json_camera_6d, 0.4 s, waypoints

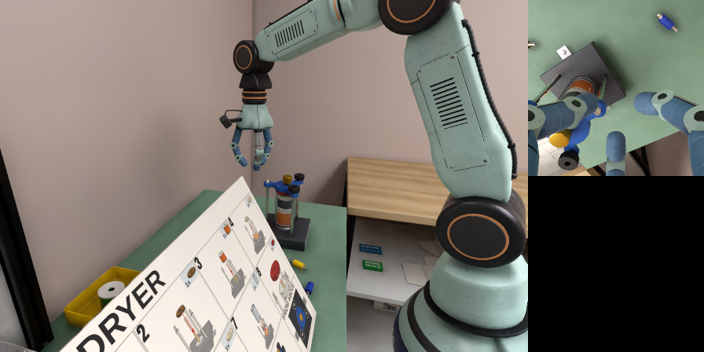R -25 -36 785, -1 94 35, -25 -34 91, 35, tips 0 -26 147, 22 13 147, -22 13 146. Base. Camera 448, 3 -94 -35
{"arm": {"position": [-0.025, -0.036, 0.785], "rotation": [-0.967, 0.077, -0.243, -0.254, -0.337, 0.906], "gripper": 0.035, "thumb": [0.000, -0.026, 0.147], "index": [0.022, 0.013, 0.147], "middle": [-0.022, 0.013, 0.146]}, "base": [0.000, 0.000, 0.000]}

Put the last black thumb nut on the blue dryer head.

{"arm": {"position": [-0.113, 0.028, 0.787], "rotation": [-0.708, 0.227, -0.668, -0.706, -0.262, 0.659], "gripper": 0.035, "thumb": [0.000, -0.027, 0.147], "index": [0.023, 0.012, 0.147], "middle": [-0.022, 0.013, 0.146]}, "base": [0.000, 0.000, 0.000]}
